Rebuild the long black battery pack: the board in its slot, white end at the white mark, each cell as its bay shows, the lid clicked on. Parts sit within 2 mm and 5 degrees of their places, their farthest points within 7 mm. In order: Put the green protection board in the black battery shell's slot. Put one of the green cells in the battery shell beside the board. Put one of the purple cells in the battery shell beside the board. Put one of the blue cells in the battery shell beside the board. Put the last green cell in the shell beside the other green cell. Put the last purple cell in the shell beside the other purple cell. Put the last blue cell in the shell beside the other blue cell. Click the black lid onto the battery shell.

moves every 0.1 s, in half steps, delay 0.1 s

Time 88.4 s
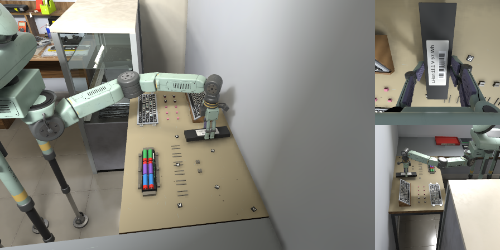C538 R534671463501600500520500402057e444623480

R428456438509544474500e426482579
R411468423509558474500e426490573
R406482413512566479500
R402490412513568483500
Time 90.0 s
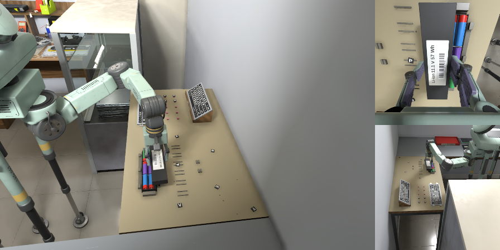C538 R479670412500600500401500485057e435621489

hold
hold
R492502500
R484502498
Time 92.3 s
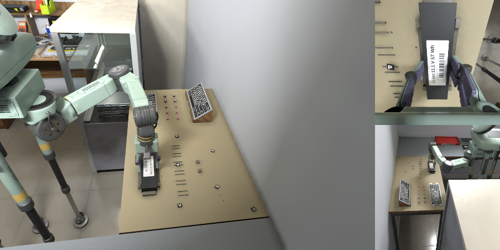C538 R471678410500600500401500485057e433625492

R500524500
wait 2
R500518500
R500510500
R500504500
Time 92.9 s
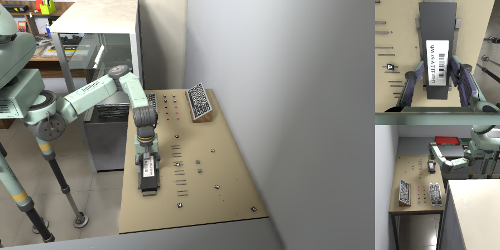C538 R471678410501600500401501485057e433625492

R500498500500500500500
R500496500
R500494500
R500492500
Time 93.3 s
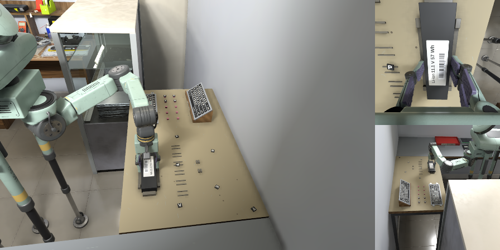C538 R471678410500600500401500485057e433625492

R500494500
hold
hold
R500502500
R500504500
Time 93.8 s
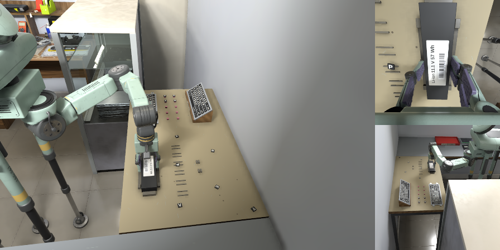C538 R471678410501600500401501485057e433625492

R500504500
R500502500500500500513
hold
hold
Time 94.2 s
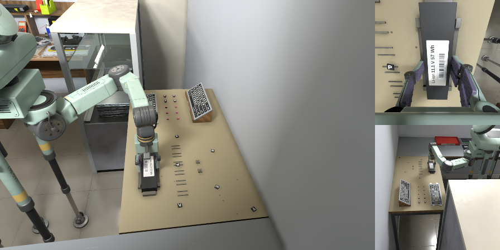C538 R471678410501600500401501485065e433625492

hold
hold
hold
R500494500
R500488500
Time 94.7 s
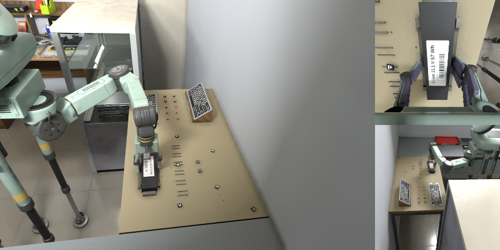C538 R471678410500600500401501485070e433625492

R500482500
R500478500501500498510
R498470499498500491500
R496462501497500482500
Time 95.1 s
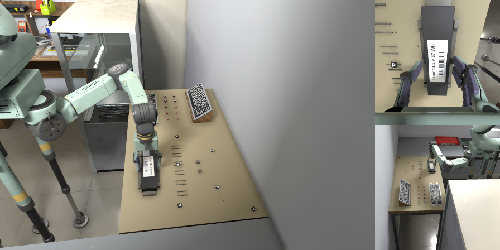C538 R471674410502600500401502485072e433623492

R495452503495500474500
R496444501495500467500
R494440500495500467500
R496444501495500467500
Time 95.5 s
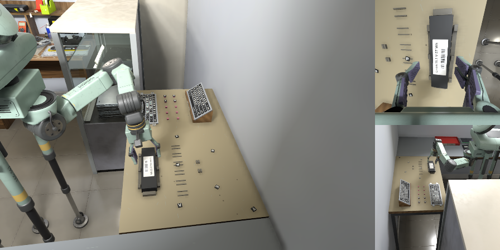C538 R469662410524597496404524485080e425618497

R496452501495500472500
R498460501496500478500
R498472499496500484500
R500482500498500491500
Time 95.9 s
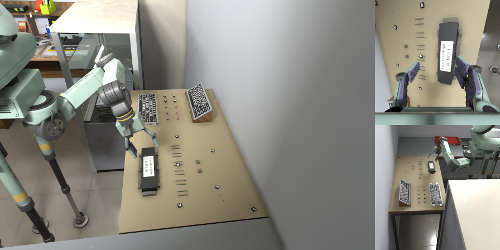C538 R469654411539592494409538484080e420615499

R500492500499500496500
R500498500
hold
hold
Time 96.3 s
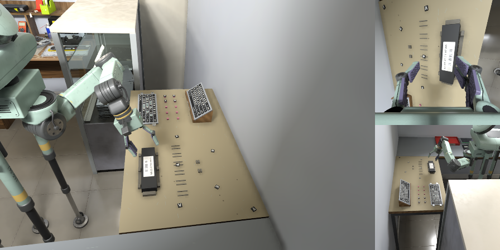C538 R469652411542590493410541483080e418615500

hold
hold
hold
hold
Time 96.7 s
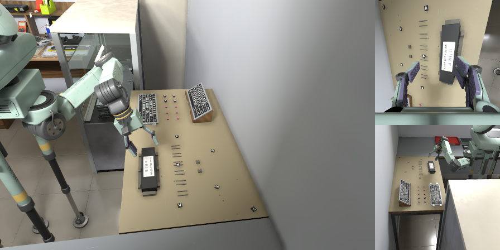C538 R469652411542590493410541483080e418615500

hold
hold
hold
hold
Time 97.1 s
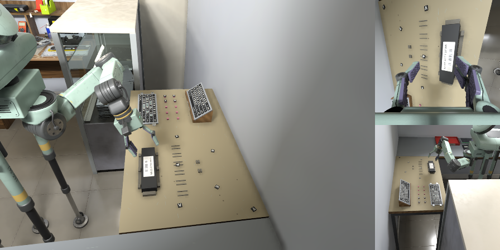C538 R469652411542590493410541483080e418615500

done
